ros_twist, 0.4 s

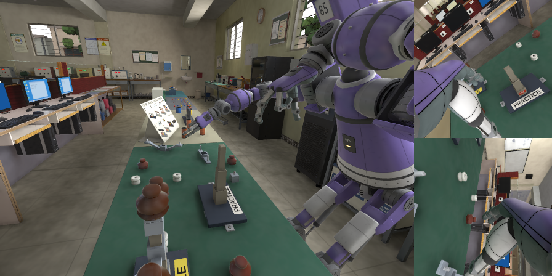R 596 -411 142, 70 -35 -63, 50 86 8, 96, tips 15 -12 123, 24 105 124, 6 106 125, -10 40 66. L 412 83 336, 0 0 -100, -100 0 0, 96, tips 15 12 123, 24 -105 124, 6 -106 125, -10 -40 66. Base. Camera 715 543 456, -20 -92 -34, -98 21 2

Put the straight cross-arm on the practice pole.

right_twist: {linear: {x: -0.114, y: -0.020, z: -0.144}, angular: {x: 1.20, y: 1.04, z: -0.90}}
right_gripper: {position: 0.096}
right_thumb: {thumb_x: 0.000, thumb_y: 0.000, thumb_z: 0.000}
right_index: {index_x: 0.000, index_y: 0.000, index_z: 0.000}
right_middle: {middle_x: 0.000, middle_y: 0.000, middle_z: 0.000}
right_ring: {ring_x: 0.000, ring_y: 0.000, ring_z: 0.000}
left_twist: {linear: {x: 0.000, y: 0.000, z: 0.000}, angular: {x: 0.00, y: 0.00, z: 0.00}}
left_gripper: {position: 0.096}
left_thumb: {thumb_x: 0.000, thumb_y: 0.000, thumb_z: 0.000}
left_index: {index_x: 0.000, index_y: 0.000, index_z: 0.000}
left_middle: {middle_x: 0.000, middle_y: 0.000, middle_z: 0.000}
left_ring: {ring_x: 0.000, ring_y: 0.000, ring_z: 0.000}
cmd_vel: {linear: {x: 0.000, y: 0.000}, angular: {z: 0.000}}
